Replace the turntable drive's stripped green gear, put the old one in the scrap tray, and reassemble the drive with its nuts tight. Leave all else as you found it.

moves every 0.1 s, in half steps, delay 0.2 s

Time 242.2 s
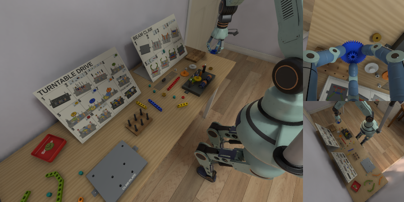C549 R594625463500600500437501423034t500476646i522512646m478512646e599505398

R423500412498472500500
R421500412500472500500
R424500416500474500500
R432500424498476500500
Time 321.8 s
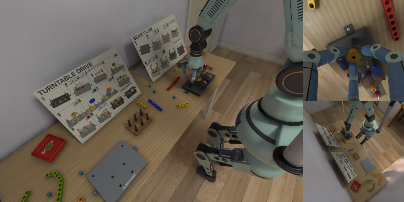C549 R549632406500600500489500599033t500476647i521512646m479512646e583497373

R500500500500390500500
R500500500500392500500
R500500500500390500500
R500500500500390500500
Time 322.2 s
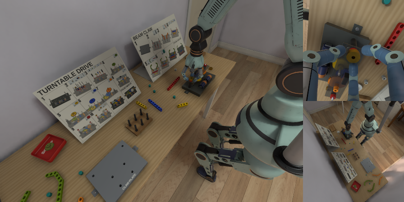C549 R549632406500600500415500552033t500476647i521512646m479512646e583496373

R500500500500390500500
R500500500500392500500
R500500500500390500500
R500500500502392500500
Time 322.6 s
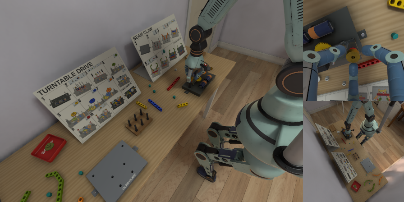C549 R549632406500600500404500472033t500476647i521512646m479512646e583496373

R500500500502392500500
R500500500500390500500
R500500500500392500500
R500500500500392500500
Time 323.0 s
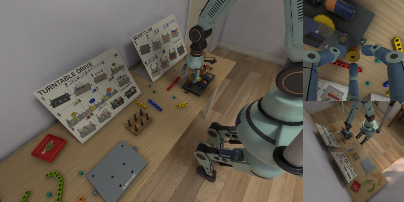C549 R549632406500600500447500415033t500476647i521512646m479512646e583496373

R500500500500392500500
R500500500502390500500
R500500500502398500500
R500500500500438500500
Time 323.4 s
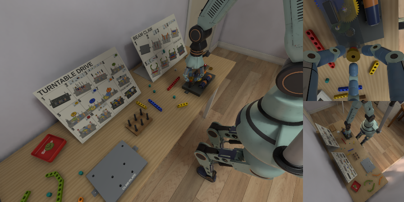C549 R549632406500600500535500406033t500476647i521512646m479512646e583497373

R500500500500478500500
hold
hold
hold
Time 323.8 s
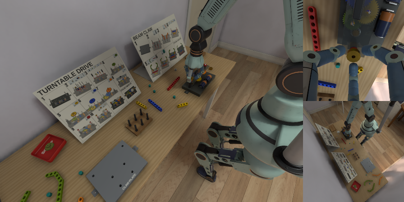C549 R549632406500600500552500414033t500476647i521512646m479512646e583496373

hold
R500502500
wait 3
R500500500500502500500t500511500i490494500m510494500
R500500500500504500500t500504499i496498499m504498499
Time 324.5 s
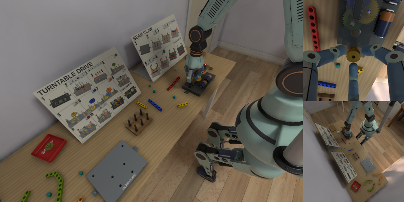C549 R549633406500600500551500414033t500476647i521512646m479512646e583497373

R500500500500506500500t500511495i486492493m514492493
R500500500500506500500t500518490i478487486m521488486
R500500500500504500500t500520490i477486485m522487486
R500498500500512500500t500515493i482489490m516491491
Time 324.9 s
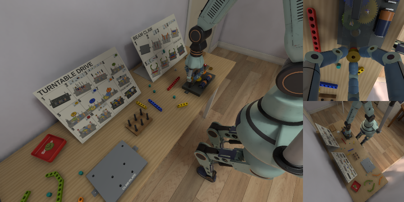C549 R549633406500600500548500412020t500482645i516509645m485508645e583497374

R500498500500546500500
R500498500500580500500m516490491
R500498500498598500500t500516492i481488488m517489490
R500498500498602500500t500518491i478487486m519488488
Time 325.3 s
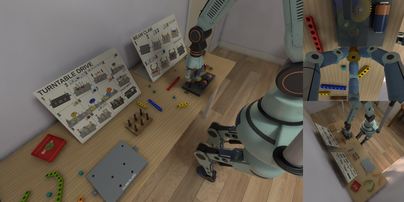C549 R549633406500600500517500401019t500482645i516509645m486509645e583497374

R500500500500602500500t500520489i476485483m522486485
R502500500500602500500t500521488i474485482m523486484
R502498500500602500500
R501498498500602500500i475485483m523486484
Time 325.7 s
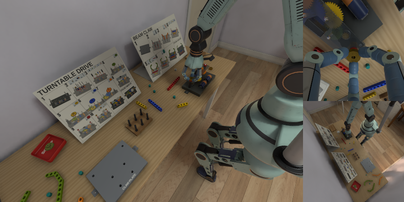C549 R549633406500600500436500423019t500482645i515509645m486508645e583497374

R500498498500600500500
R500498498500602500500
R500498498498602500500
R500498498498602500500
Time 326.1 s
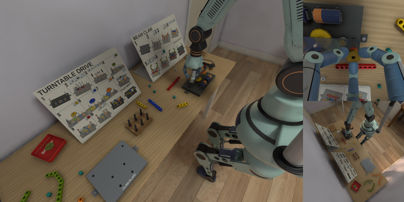C549 R549633406500600500402500479019t500482645i515509645m486508645e583497374

R500500498500600500500
R500500498500600500500
R500498498500588500500
R500498498500574500500t500521489i476483483
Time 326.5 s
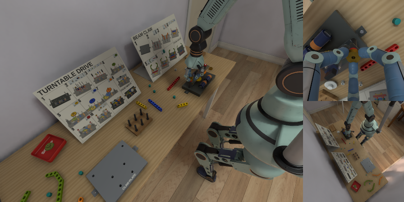C549 R550633406500600500415500552019t500482645i515509645m486508645e582497374

R500498498500568500500
R500498498500566500500
R498500499500566502500
R498500499500566502500m522484484
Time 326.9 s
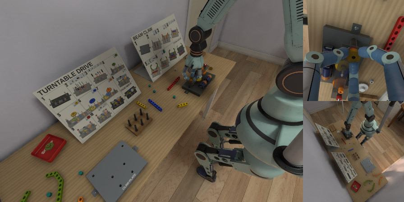C549 R550633406500600500453500588019t500482645i516508645m486509645e582497374

R498498499498566500500
R498498499498566500500
R498498499500566500500i474485482
R498498499500566500500i473486482m520483485
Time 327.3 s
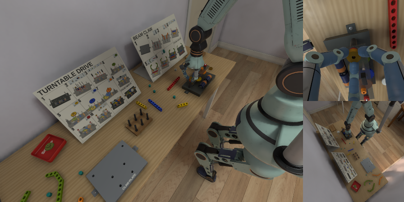C549 R550633406500600500507500600019t500482645i517507645m487510645e583497374

R498500499500566500500i473489482m519480484
R498498499500568500500
R498498500500568500500i472492483m517476484
R498498500500566500500
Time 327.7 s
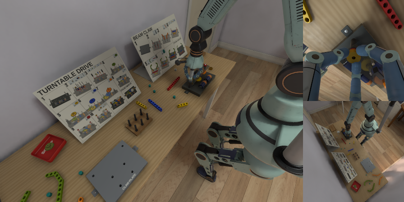C549 R550633406500600499549500587019t500483645i517504645m489513645e583497374

R498498500500566500500i471493483m516474484
R500498500502564500500
R501498498500550500500t501520489i472497484m515471483
R501498496500532500500i472500485m515469483
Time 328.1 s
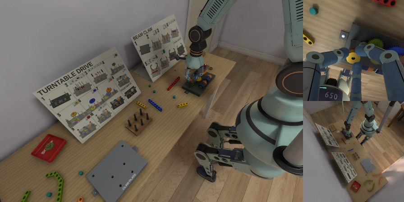C549 R549633406500600500584500554018t500483645i516501644m489515645e582497374

R500498498500524500500t501520488i471502484m514469482
R501498498500522500500t501521488i470503484m514468482
R501498498500524500500t501520488i471504485m514467481
R501498496500524500500t501520489i472504486m514466481
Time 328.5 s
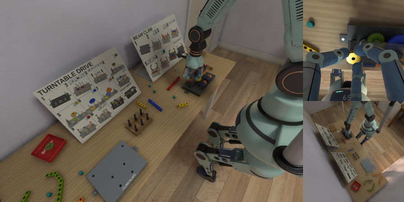C549 R549633407500600500594500534017t500483645i514502644m488515645e582497374

R501500494500522500500t501521488i473504486
R500500498500494500500
Rt501521488i473504486
Rt501520488
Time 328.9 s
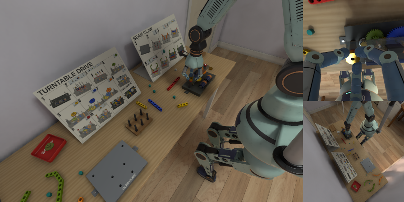C549 R549633407500600500595500530017t500483645i513506644m486514646e582497374

Rt501520489
hold
R500500500500500500500
Rt501520489i475503487m517466480
R500500498
Rt501521488i486493491
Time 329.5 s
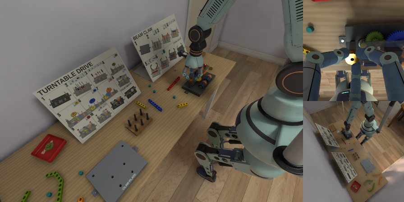C549 R549633407500600500595500531018t500483645i509510643m485514646e582497374

Ri504490502
Rt500523487i512490507m526481479
Rt500520489i501479496m520508494
hold
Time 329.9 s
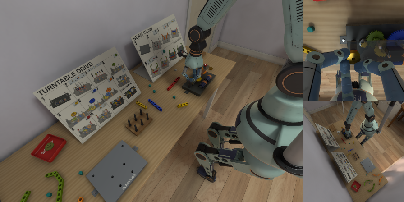C549 R549633407500600500595500530018t500485644i490516635m489486636e582497374

R502502501500500500500t500518490i501481497m517506495
R504502501500502500500t500509494i510486502m507511500
R504502499500502500500t500496500i523494509m494519507
R504502499500498500500t500490501i530499511m486523509
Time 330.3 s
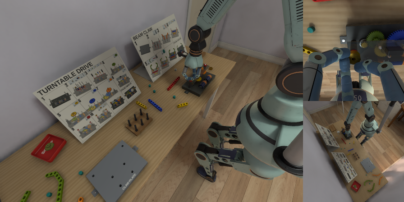C549 R549633407500600500596500529017t500485646i490516636m490488637e582497374

R502502501t500489501i533499512m485524510
R499504506500500500500i535500511m486524509
R497504505t500498500i529499506m494513503
R498496500500498500500t500501500i508498501m501503500
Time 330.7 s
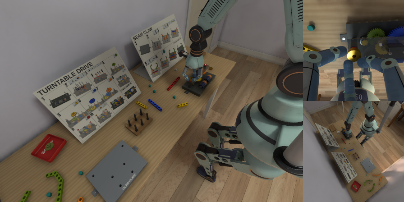C549 R550632406500600500596500529030t500475647i514515645m478508646e583497374

R502488500500496500500i496498499m503499499
R502480500i492498499m503497499
R511476510500486500500
R533472533500460500500
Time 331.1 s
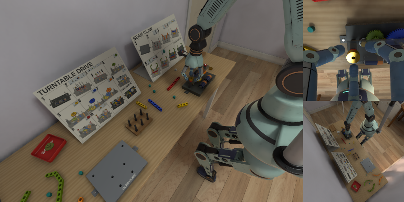C549 R549630407500600500595500530037t500475647i525513647m477514647e584496373

R552474553500440500500
R563486563500432500500i499500500
R563496565502430500500
R564500567502428500500
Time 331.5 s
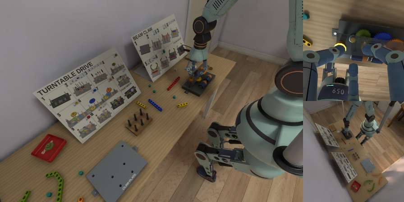C549 R557626415500600499581501559035t500475647i523513647m478513647e589494373

R566500566502430500500
R568500566501430498500
R566500566501430498500
R563502565502430500500
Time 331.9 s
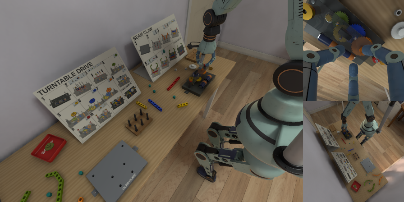C549 R572626429499600500540501591035t500475647i522513647m478513647e593495380

R566506566502428500500
R563518565501430498500
R555534556501432498500
R541556541501434498500
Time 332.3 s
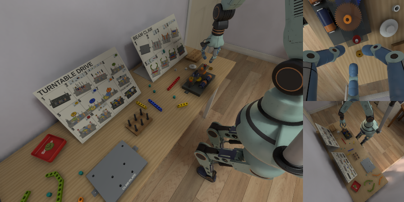C549 R587627445499600500482500598035t500475647i522513647m478513646e596499389

R525566525502440500500
R511562510502448500500
R503550503502460500500
R500534500502474500500
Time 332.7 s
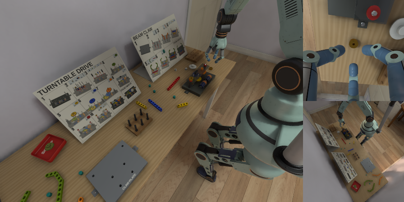C549 R594639451500600500445500583035t500475647i522513647m478513646e597507400

R500520500500486500500
R500508498500494500500
hold
hold
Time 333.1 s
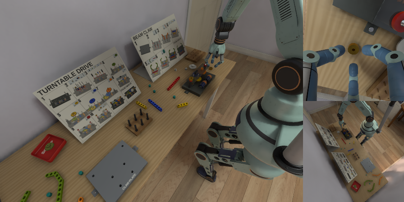C549 R594645452500600500431500573035t500475647i522513647m478513646e597510403

hold
R501502504
R502504508
R502512508
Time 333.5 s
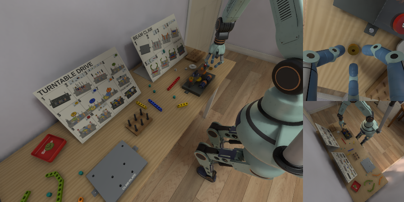C549 R594645452500600500431500572035t500475647i522513647m478513646e597510403

R501520506
R500528502
R500530500
R500524500
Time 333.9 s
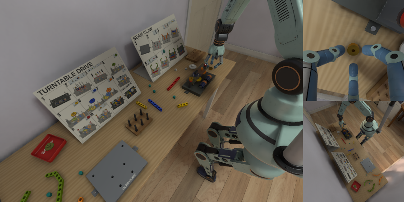C549 R594649453500600500431500572035t500475647i522513647m478513646e596513406

R500516500
hold
R500502500
hold
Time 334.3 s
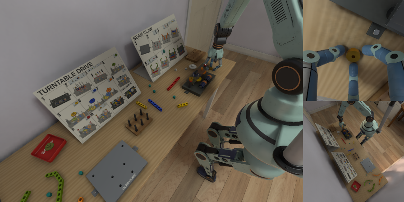C549 R594653453500600500431500572035t500475647i522513647m478513646e596516409

hold
Rt500505500i495497500m504498500
hold
Rt500505500i495497500m504498500
Rt500505500i495497500m504497500
Rt500505500i495497500m504497500
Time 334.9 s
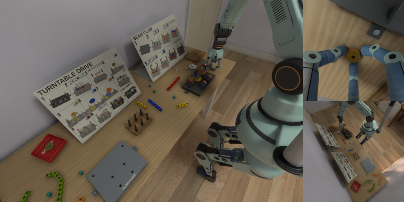C549 R594653453500600500431500572026t500479647i518510647m481511647e596516409

Rt500499500i499499499m504497500
Rt500503498i495497497m504498498
Rt500508496i490494494m508496495
Rt500511495i487493493m511494493
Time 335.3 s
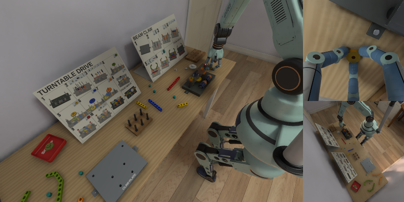C549 R594653453500600500431500572023t500480647i517510647m483509647e596516409

Rm511494494
Ri488493494
hold
hold
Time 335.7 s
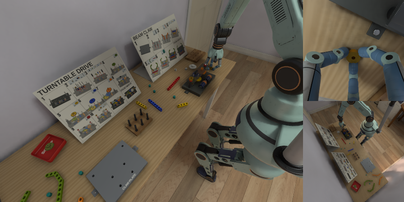C549 R594653453500600500431500572020t500482646i516509646m484509646e596516409

R500492500
R500484500
R500474500
R500464500500496500500
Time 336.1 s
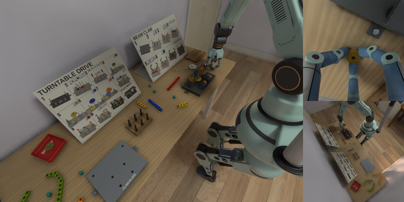C549 R594651453500600500431500572020t500482646i516509646m484509646e596514408

R500456500500470498500
R500454498500442498500
R498452500500430500500
R498454499500428500500t500511496i486491493m513493494
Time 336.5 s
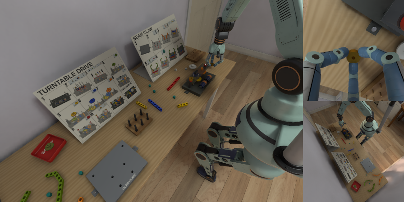C549 R594643453500600500417500555020t500482646i516509646m484509646e597509402

R495456495500428500500
R490456492500428500500
R483460488500428498500t500511495
R477466483500430498500
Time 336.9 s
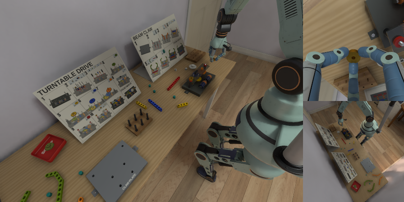C549 R592632451500600501400500497020t500482647i516509647m484509646e598503396

R472472480500430500500
R470478477498428500500
R464486472498428500500
R462492472500430500500
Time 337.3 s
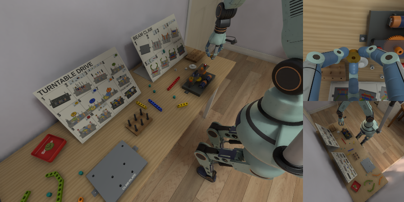C549 R586626447500600500416500446020t500482646i516509647m484509646e596500389

R462496472500428500500
R465500474500432500500
R472500478500444500500
R482500486500462500500
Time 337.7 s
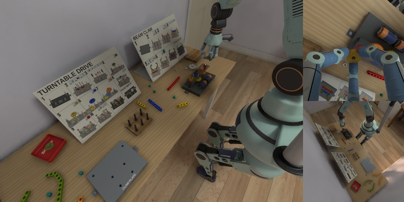C549 R579625441500600500449500414020t500482646i516509647m484509646e594498385

R490500492498482500500
hold
hold
hold
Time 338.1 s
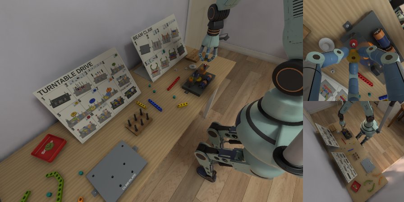C549 R576625439500600500465500406020t500482646i516509647m484509646e593498384

R506512501
R511522501
R509524502
R504520501502500500500
R502512500
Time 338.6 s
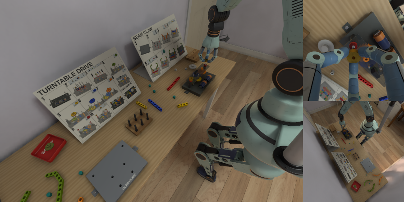C549 R578628440500600499465500406020t500482646i516509647m484509646e593499387

R500506500
R500506500
R500506500
R500506500
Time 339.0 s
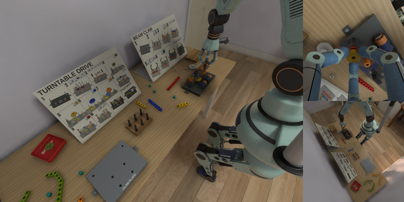C549 R578631440500600500465500406020t500482646i516509647m484509646e592500388

R500506500
hold
hold
R500500502500542500500
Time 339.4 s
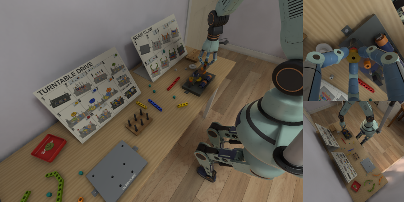C549 R578632440500600500465500406020t500483646i515509646m484509646e592500388

R500500502500586500500
R500500500500602500500i486493493m513492493
R500500500500604502500
R500500500500604502500
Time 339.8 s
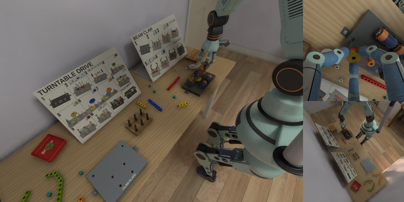C549 R578632440500600500430500428020t500483646i516509647m484510646e592501389

R500500500500604500500
R500500502500602500500
R500500502500604500500
R500500502500604500500
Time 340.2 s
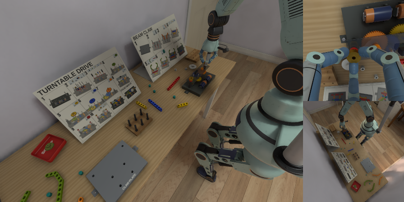C549 R578632440500600500400500497020t500483646i516509647m484510646e592500388

R500500502500604500500
R500500502500602502500
R500500502500604502500
R500500502500604500500
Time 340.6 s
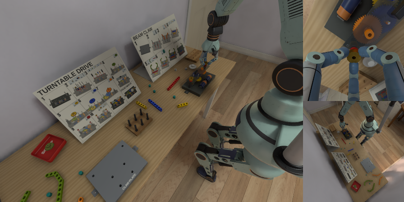C549 R578632440500600500427500568020t500483646i516509647m485510646e592501389

R500500502500604500500
R500500502500602500500
R500500502500602500500
R500500502500602500500i484494492m511492493
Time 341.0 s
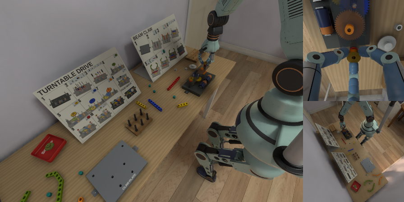C549 R578632440500600500496500600020t500482646i516509647m485509646e592501389

R500500502500604502500
R500500502500604502500
R500500500500604500500
R500500500500602500500
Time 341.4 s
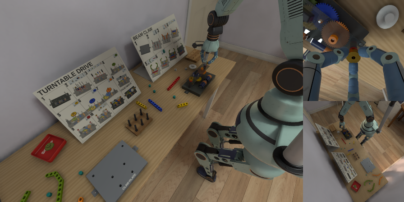C549 R578632440500600500567500574020t500482646i515509646m484509646e592501389

R502500500500604500500
R502500500500604500500i486492493m513493494
R500500500500602500500
R500500500500602500500
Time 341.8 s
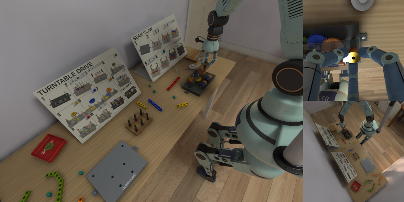C549 R578632440500600500600500505020t500482646i515509646m484509646e592501389

R500500500500602500500
R500502500500604500500
R500502500500598500500
R500500500500560500500
